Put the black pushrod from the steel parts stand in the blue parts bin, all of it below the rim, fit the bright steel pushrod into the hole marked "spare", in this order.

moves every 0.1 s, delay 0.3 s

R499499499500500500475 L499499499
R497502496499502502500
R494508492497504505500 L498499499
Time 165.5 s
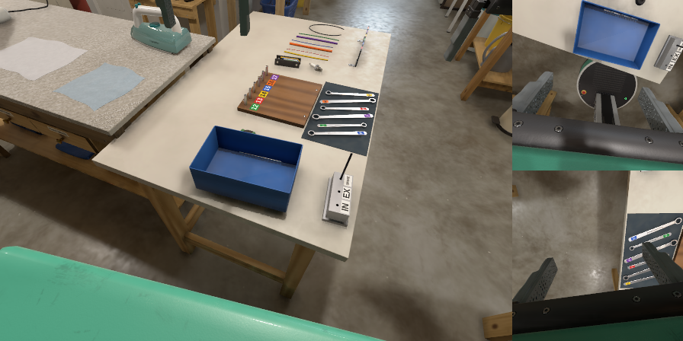C552 R605562361500600499402500522110e638519274 L482543352501600501597500478110e395503320

R490517486495508509500 L496497499
R484527480492512515500 L494496500
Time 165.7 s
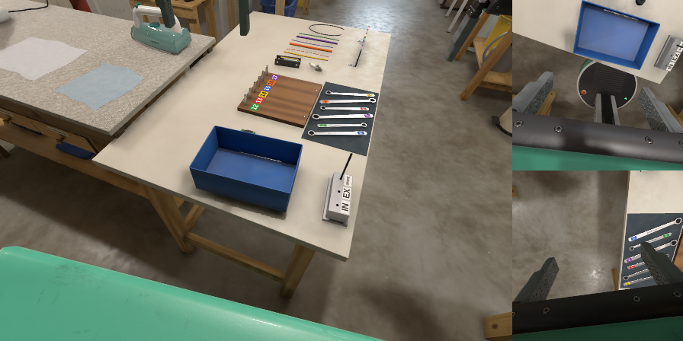C552 R605562361500600499403500522095e638519274 L482543352501600500597500478110e395503320

R480533476489515519500 L492495501
R478533476488517520500 L490494501
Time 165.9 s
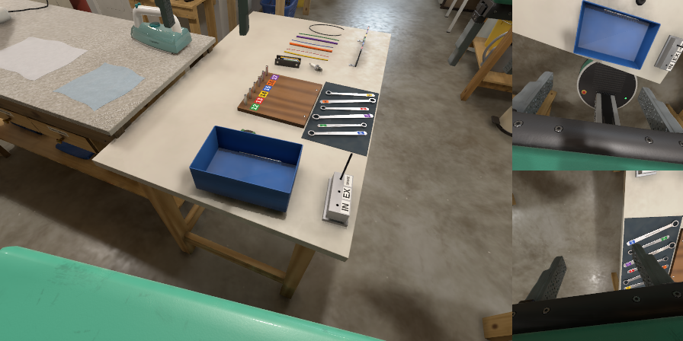C552 R602566358493600495404494528085e640522273 L481542352501600500597499478110e395503320

R477532478488518521500e515527489 L488493501
R477531479488518521500e514526488 L486493502
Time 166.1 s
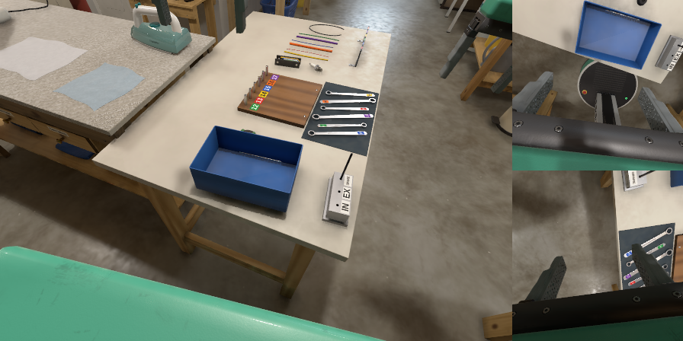C552 R598574353478597489410484540085e643528271 L480541353501600500597500478110e394504319

R478529481488518521500e514528486 L484492502
R479527483488518522500e513529486 L483491503
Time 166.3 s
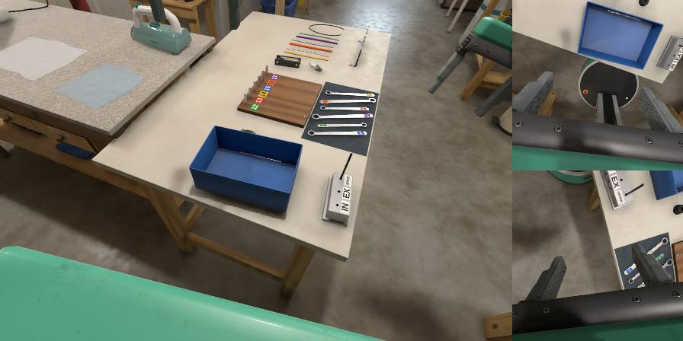C552 R593581349462591484419475553085e647533269 L477540353501600500597499478110e392504318

R479525486488518522500 L483491503
R479523488488518521500 L483491503
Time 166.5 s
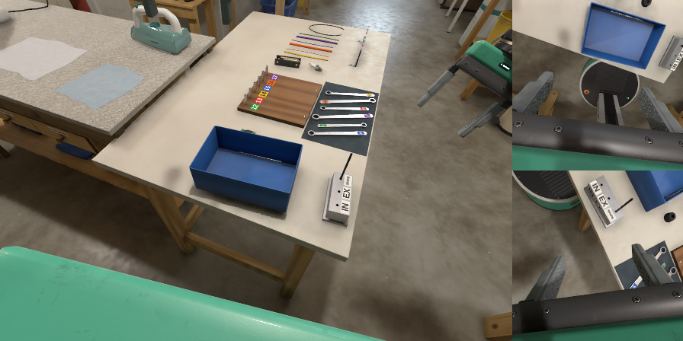C552 R589587345446583483431469566085e650539265 L474539354501600500597499478110e390505317

R480521490489518521500 L483491503
R481520492489518522500 L483491502
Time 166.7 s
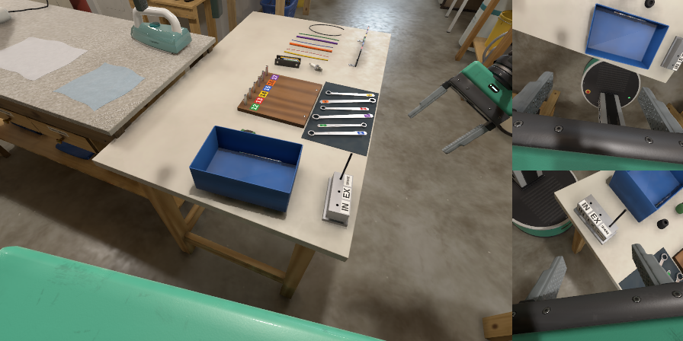C552 R584593342432571484446466577085e653545262 L470537355501600500597499478110e388505316

R482519494488517522500 L483491502
R482517496488517521500 L484491503
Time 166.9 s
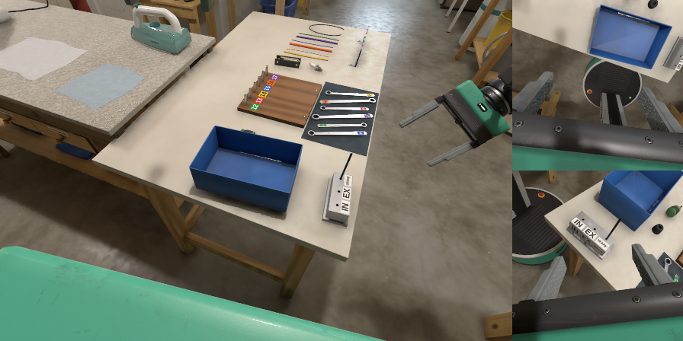C552 R580598340420559488463466586085e655551258 L467535356501600500597499478110e386506315

R483516499488518521500 L486493503e496499496
R484515501488518521500 L487494502
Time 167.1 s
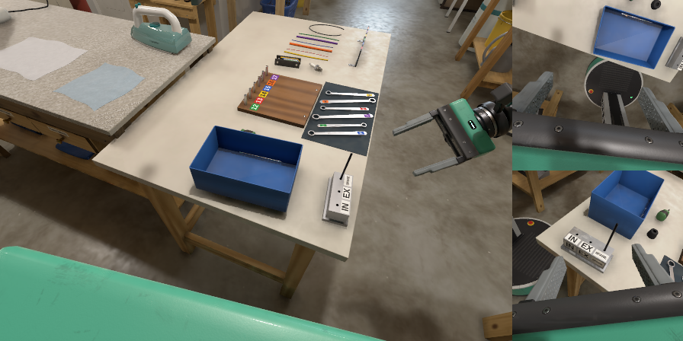C552 R576602338410544495480470593085e656557255 L463533357501600501597499478110e384507314

R485513502489518520500 L489494500
R487511503489517519500e500522492 L491495500
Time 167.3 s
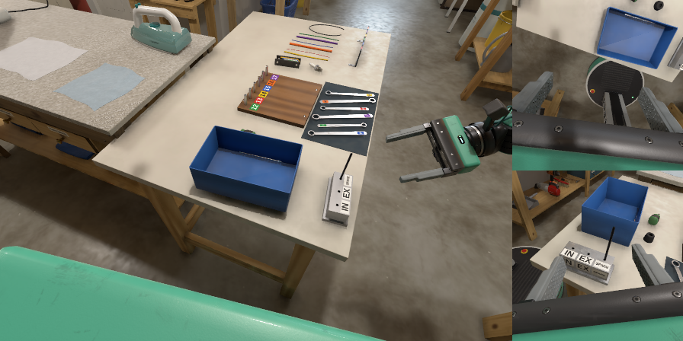C552 R572606338404529504497477597085e657563252 L460532357501600500597499478110e383507313

R490508503491513516500 L493496500
R493505502494509511500 L496497500
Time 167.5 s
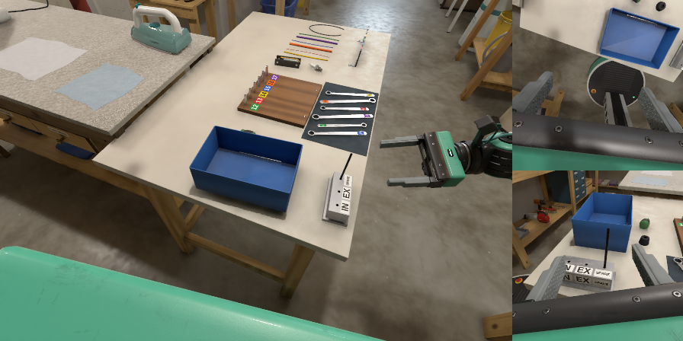C552 R569609339402515515513487598085e658568250 L458530358501600501597499478110e382507312

R496502501497505506500 L498498500
R498500500
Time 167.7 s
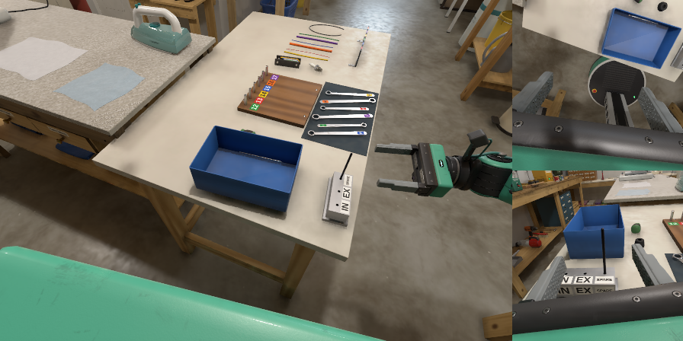C552 R567611340403505524524496597085e657572248 L456529358501600501597499478110e381507312

hold
hold
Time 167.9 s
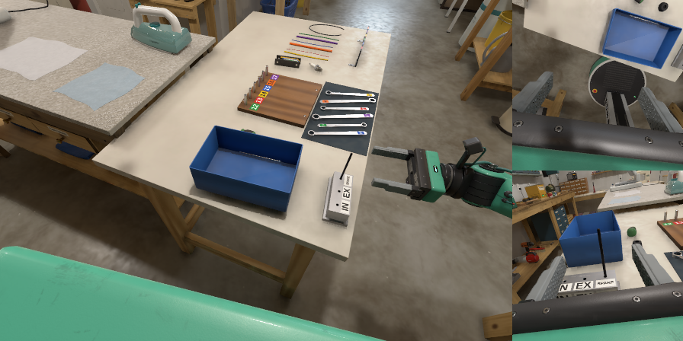C552 R566612340404500528528500596085e657574247 L456529358501600501597499478110e381507312

hold
hold
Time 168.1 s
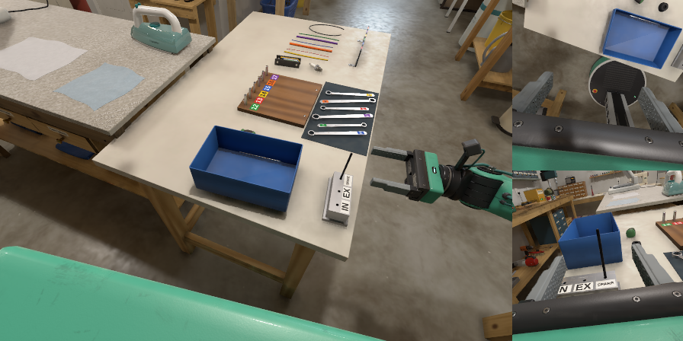C552 R566612340404500528528500596085e657574248 L456529358501600501597500478110e381507312

hold
R499498498 L499499498
hold
L499499498
L499499498
hold
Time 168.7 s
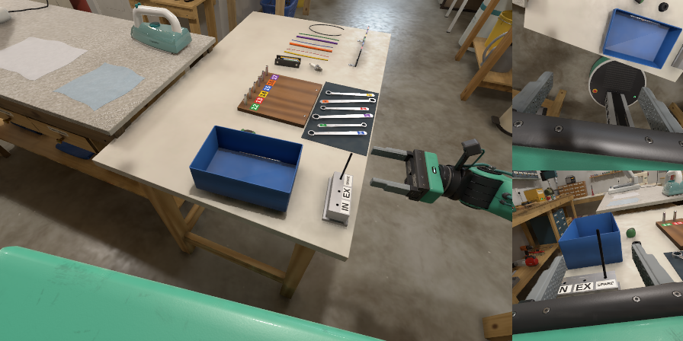C552 R565612340404500528528500596085e657574247 L456529358501600501597500478110e381507312

R498500499500501500460
R494502501500501500460
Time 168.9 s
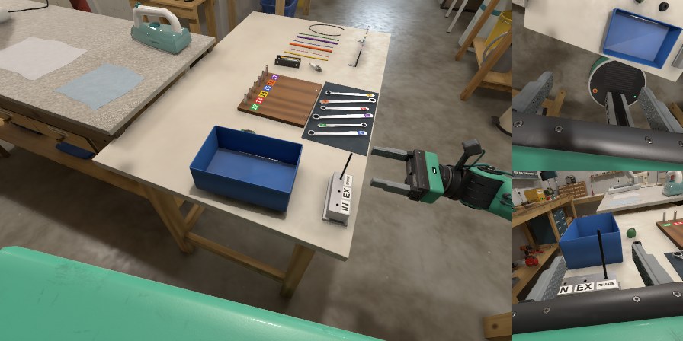C552 R565612340404500528528500596085e657574247 L456529358501600501597500478110e381507312

R489504503501500500460
R481506506
R477507507500500500460
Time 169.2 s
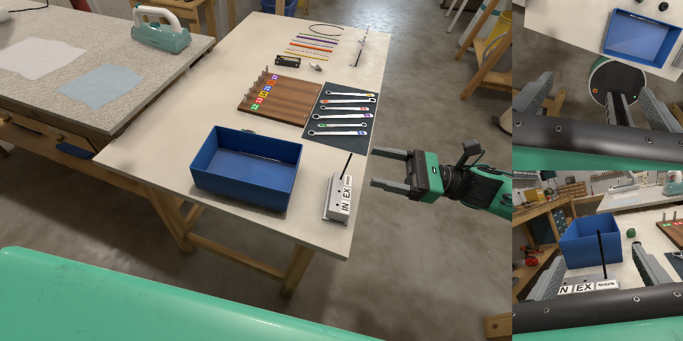C552 R565612340404500529529500596085e657575248 L456529358501600501597500478110e381507312

R477505507500500500460
R482502505
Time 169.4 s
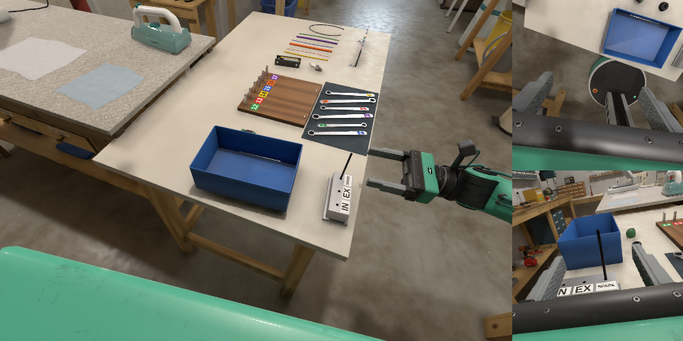C552 R563613341404500529529500596083e657576249 L456529358501600501597500478110e381507312

R488500503
R493499501e497500507
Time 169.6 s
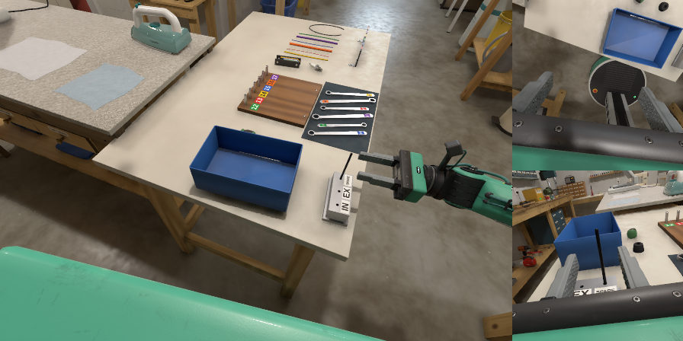C552 R557615343404500529529500596033e654579254 L456529358501600501597500478110e381507312

R497499500e498499505
R499499499e499499503
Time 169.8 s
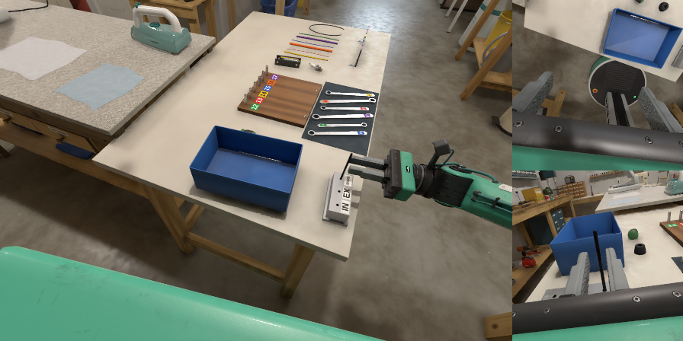C552 R553615344404500529529500596021e654580256 L456529358501600501597500478110e381507312

R500500499500500500478
R500499499
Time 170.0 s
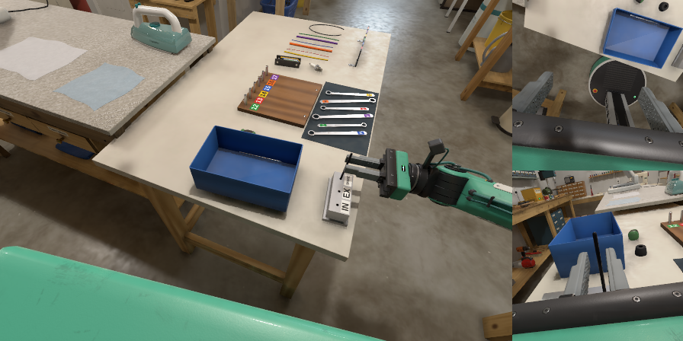C552 R552616345404500529529500596021e653580256 L456529358501600501597500478110e381507312

hold
hold
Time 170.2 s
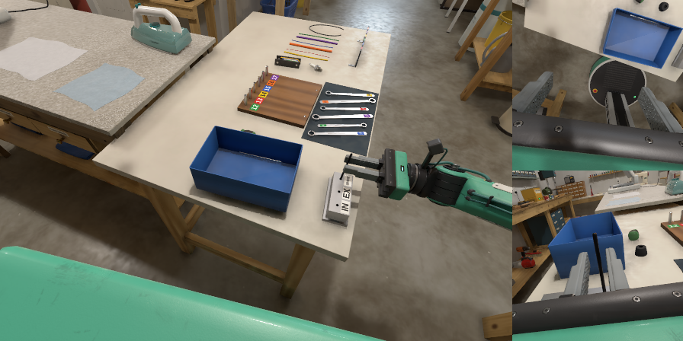C552 R552616345404500529529500596021e653580257 L456529358501600501597500478110e381507312

hold
hold
hold
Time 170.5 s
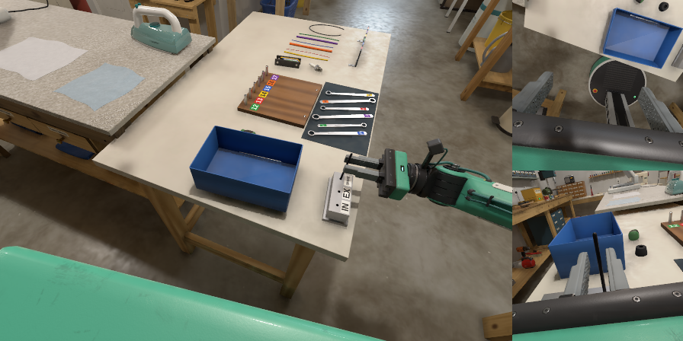C552 R552616345404500529529500596021e653580257 L456529358501600501597500478110e381507312

hold
hold
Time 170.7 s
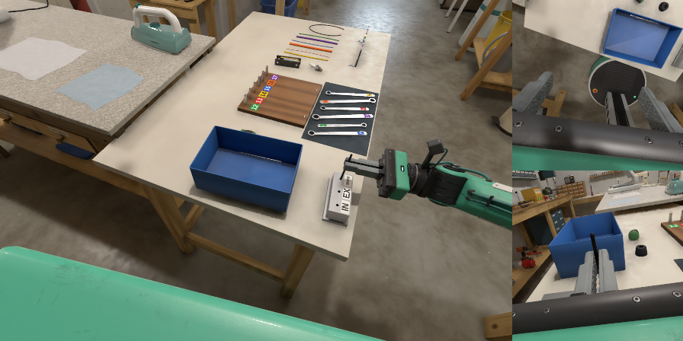C552 R552616345404500529529500596003e653580257 L456529358501600501597500478110e381507312

hold
R500493499
R499485499
R499476499
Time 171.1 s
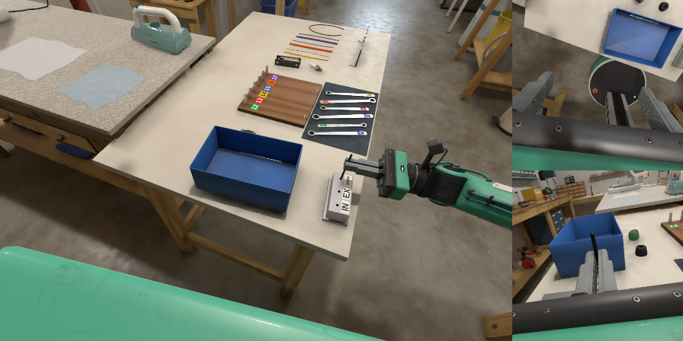C552 R552616345404500529529500596003e653580257 L456529358501600501597500478110e381507312

R500471499
R500474498
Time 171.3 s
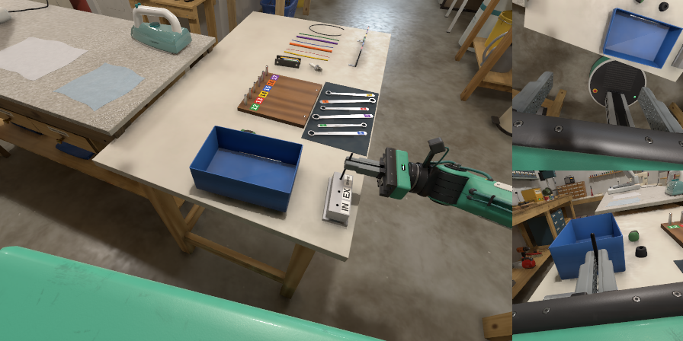C552 R552613344404500529529500596003e654578256 L456529358501600501597500478110e381507312

R500481499
R499490499
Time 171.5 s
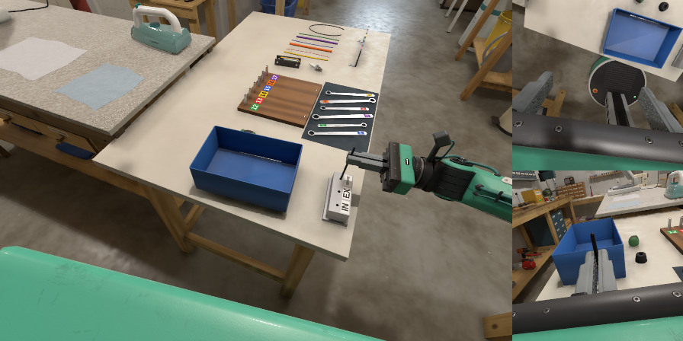C552 R552607345404500529529500596003e655576255 L456529358501600501597500478110e381507312

hold
hold
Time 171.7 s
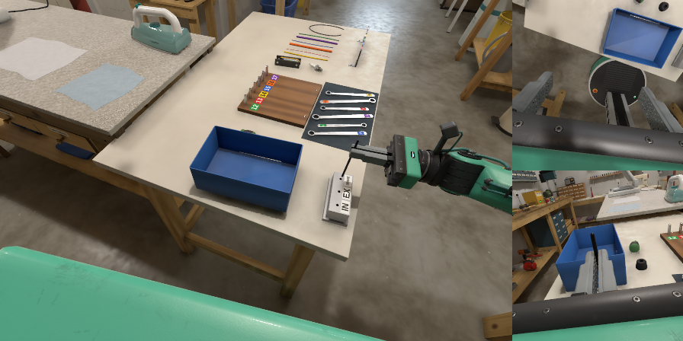C552 R552603345404500529529500596003e655574255 L456529358501600501597500478110e381507312

hold
R496496500499500497500
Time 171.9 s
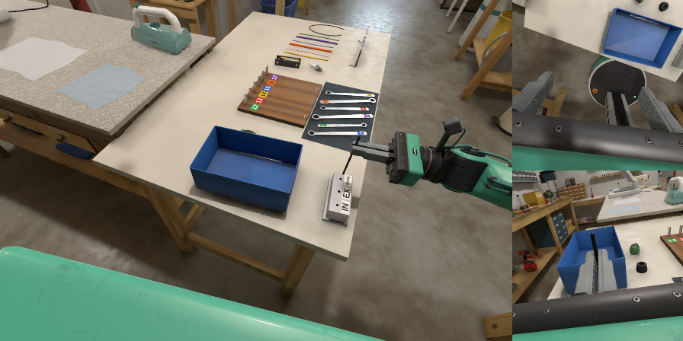C552 R552602344404500529529500596003e655573254 L456529358501600501597500478110e381507312

R490491502497500492500e499479511
R480486503495500485500e496460521
R472484504493500479500e492447528 Le502501502
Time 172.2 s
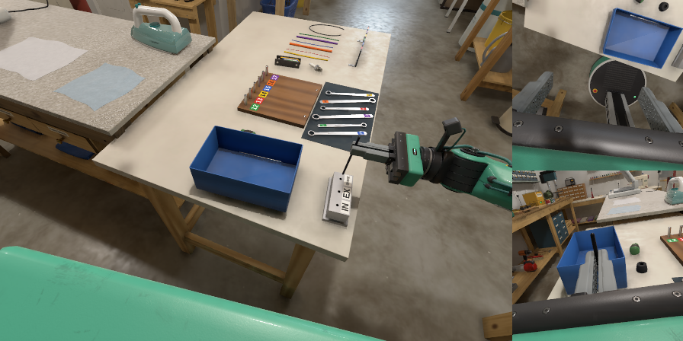C552 R552602345404501529529500596003e655574254 L456529358501600501597500478110e381507312

R464485504492500475500e482437537
R457488504492499474500e469426546
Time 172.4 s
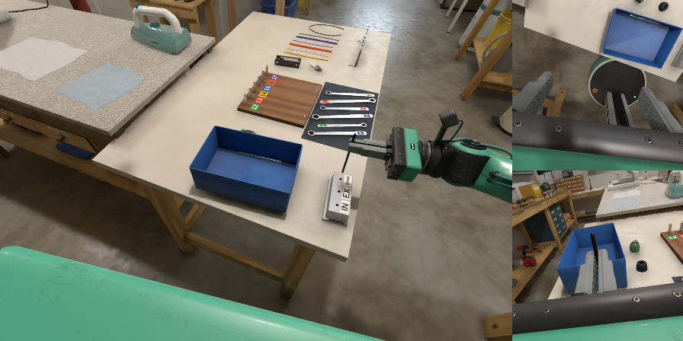C552 R547599346405512528529501596003e655564259 L456529358500600501597500478110e381507312

R452494504491499474500e451414552
R450499504491500473500e430407552
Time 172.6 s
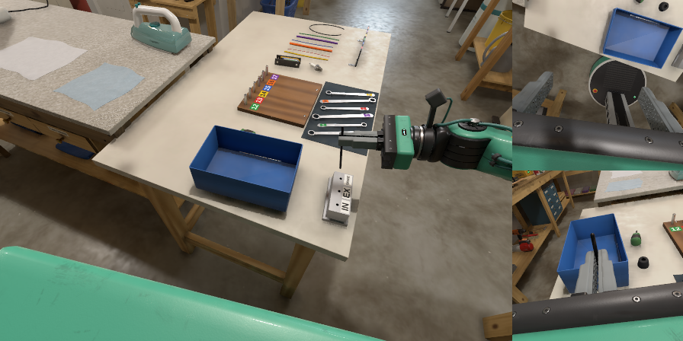C552 R540596347409531527528501596003e651552266 L456529358500600501597500478110e381507312

R449504503491500472500e416416547
R449509502491500473500e409435541
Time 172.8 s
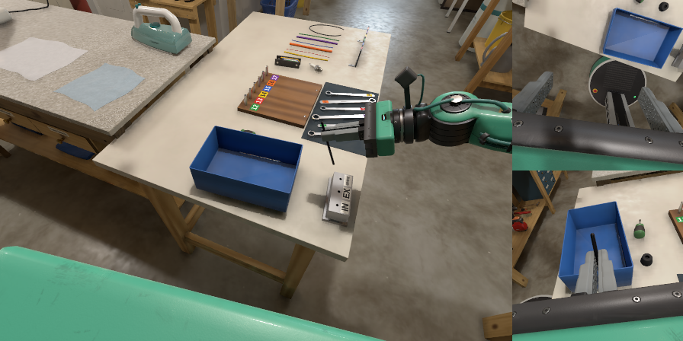C552 R530595348416550523527502596003e642534277 L456529358500600501597500478110e381507312

R450514501491501473500e405454536
R452518501491501473500
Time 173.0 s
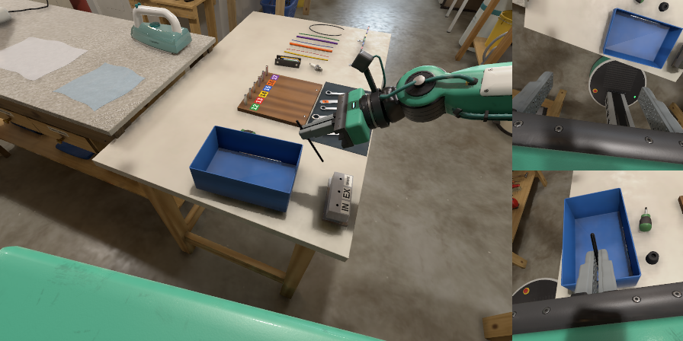C552 R519595349429567519528502596003e624515287 L456529358500600501597500478110e381507312

R455523500492500473500
R458526499492499474500
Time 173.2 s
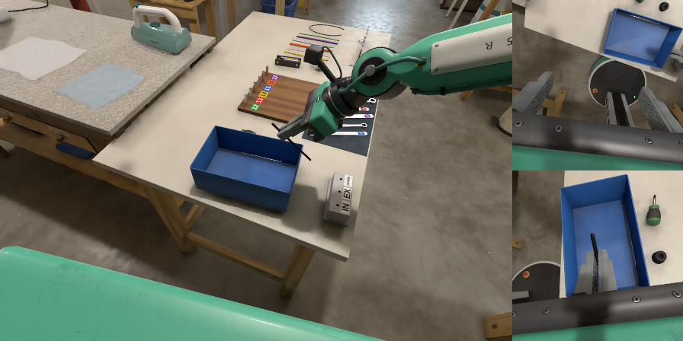C552 R508599349444582514528503596003e604504295 L456529358501600501597500478110e381507312

R464526498492500475500e417514518
R471525498492500477500e436527518
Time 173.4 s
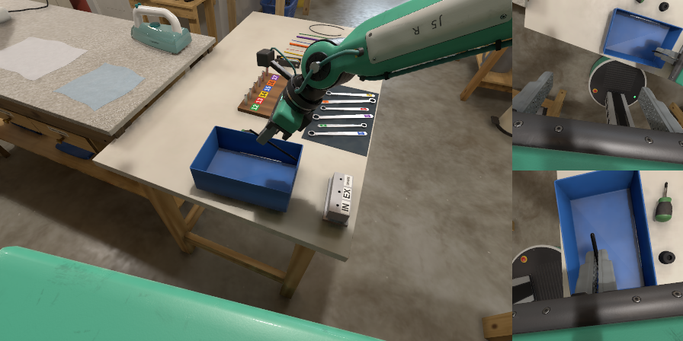C552 R498604350462592508529503596003e582499300 L456529358501600501597500478110e381507312

R481519498495500483500e459529516
R490512498497500490500e479523512
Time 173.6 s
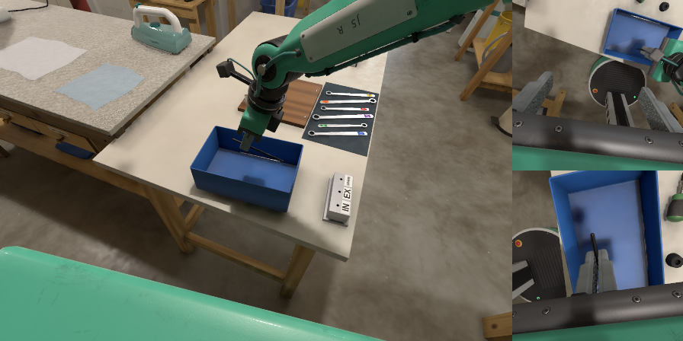C552 R490610350480598502529504596003e564501303 L456529358501600501597499478110e382507312

R496505498499500496500e491514507
hold
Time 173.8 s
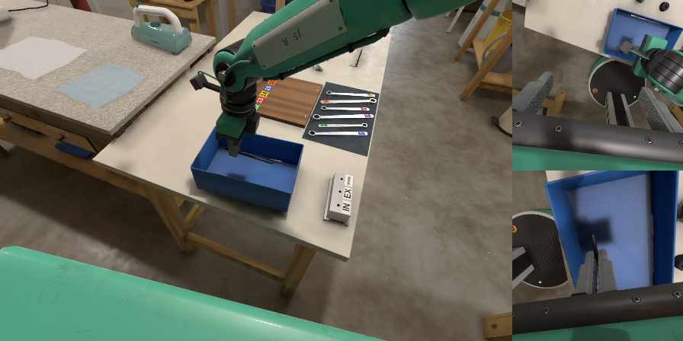C552 R486614349495600497530504595003e554507307 L456529358501600501597499478110e382507312

hold
R501498499500500500500
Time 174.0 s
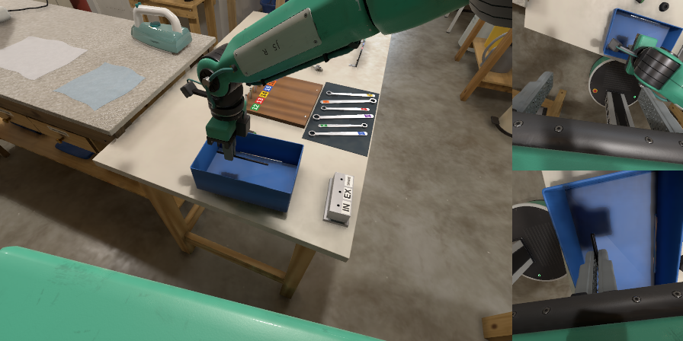C552 R484616349498600496530504595003e552509308 L456529358501600501597500478110e382507312

hold
R501500499
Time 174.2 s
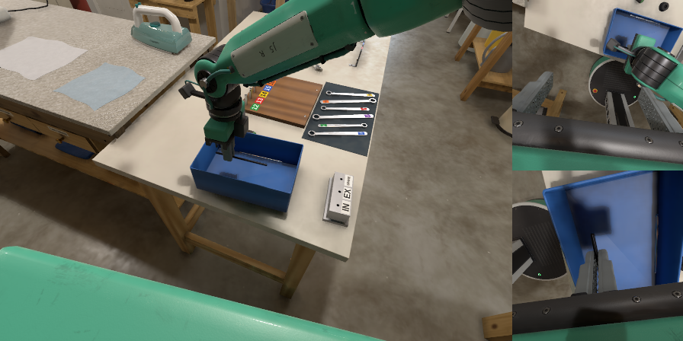C552 R484616349498600496530504595003e551509308 L456529358501600501597500478110e382507312

R501507499e503512507
R501515499e507522512
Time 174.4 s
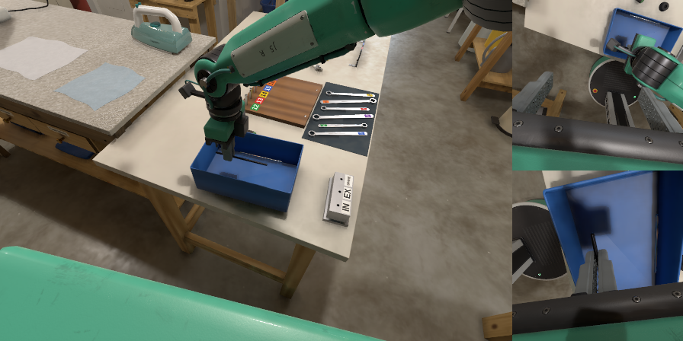C552 R484616349498600496530504595003e551509308 L456529358501600501597499478110e382507312

R501527499500499500500e508532516
R500535499e508540518
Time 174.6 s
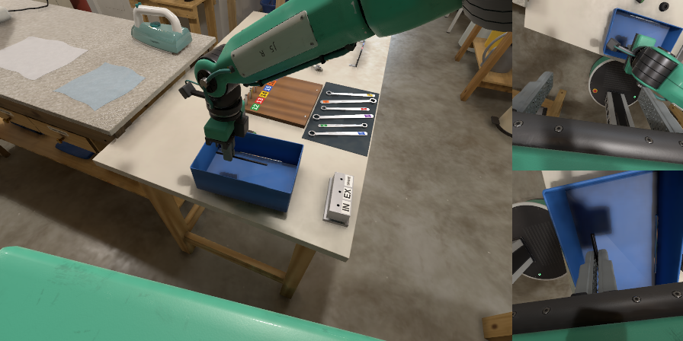C552 R484617349499600496530504595003e552511309 L456529358501600501597499478110e382507312

R500537499e508543517
R500533499500500500500e509542514
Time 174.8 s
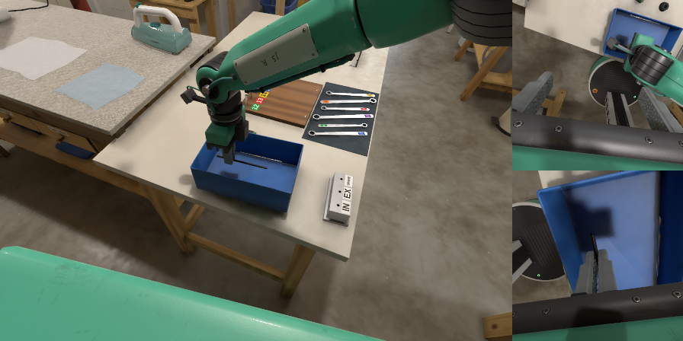C552 R484622349499600496529504595003e554517312 L456529358501600501597499478110e382507312

R500525499e509535510
R501517499e508528507
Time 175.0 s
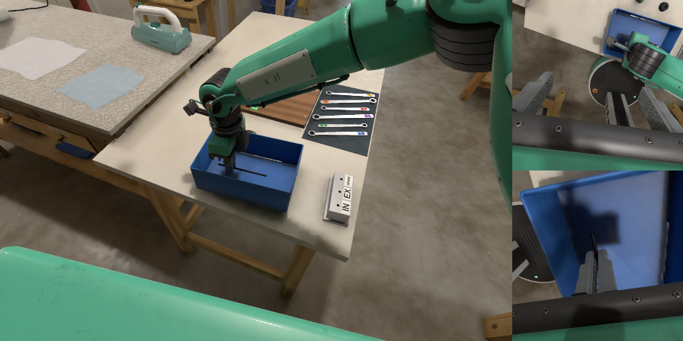C552 R484631349499600496529505596003e556526315 L456529358501600501597499478110e382507312

R501509499e506521505
R501504498500500500510e505514503
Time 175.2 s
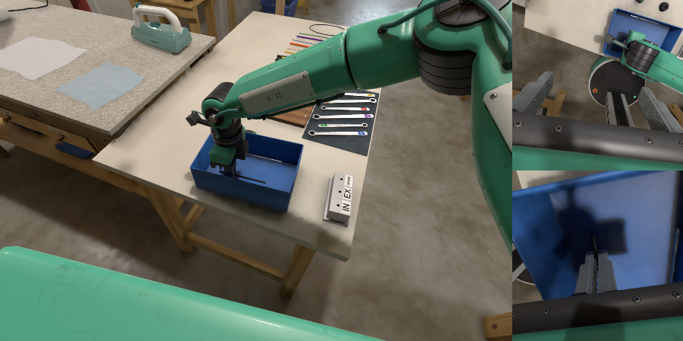C552 R484637349499600495529505596003e558533318 L456529358501600501597499478110e382507311

R501500499500500500509
hold
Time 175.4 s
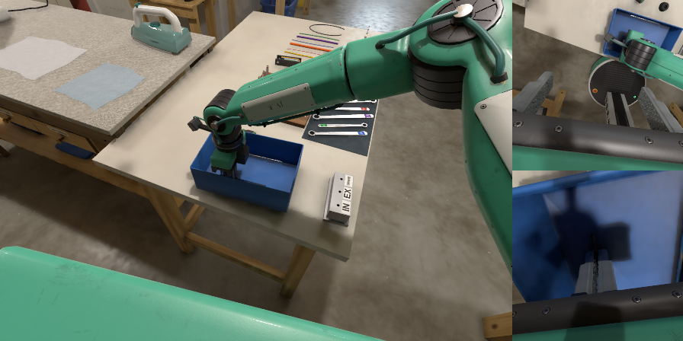C552 R484639349499600495529505596003e559538319 L456529358501600501597499478110e382507311

hold
hold
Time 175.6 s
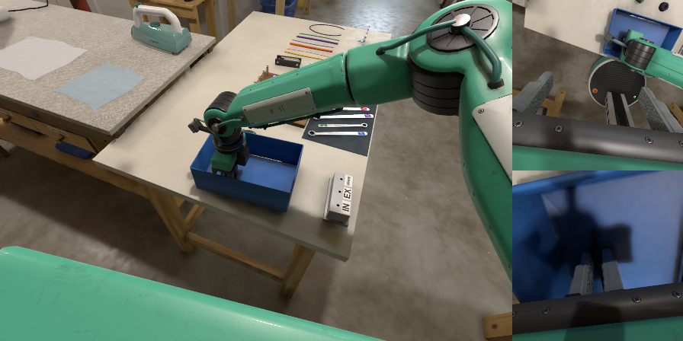C552 R484640349499600495529505596012e560539319 L456529358501600501597499478110e382507312

hold
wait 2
R501499499
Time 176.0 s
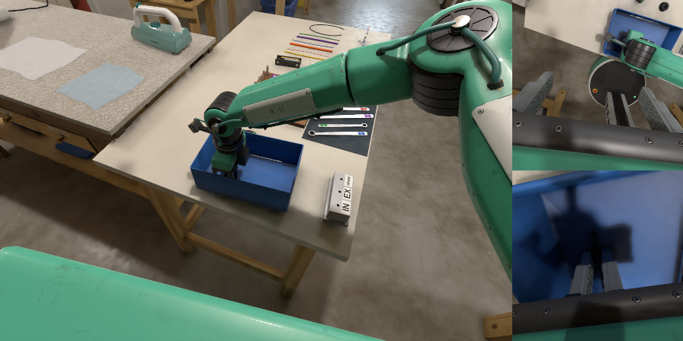C552 R484640349499600495529505596012e560539319 L456529358501600501597499478110e382507312

R502499499
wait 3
R501496499500499500510
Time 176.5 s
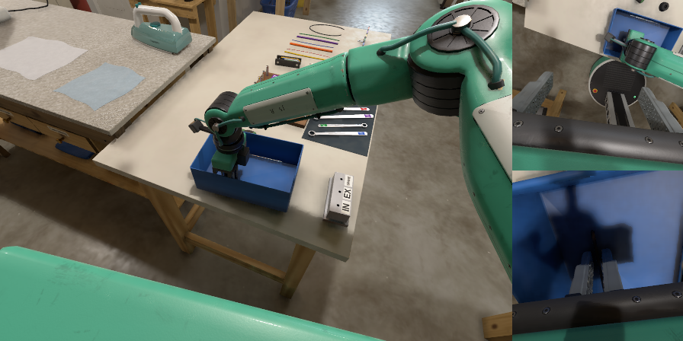C552 R484640349499600495529505596012e560539319 L456529358501600501597499478110e382507312

R502493500500497500500
R506491503501488500500
R510491507501478500500
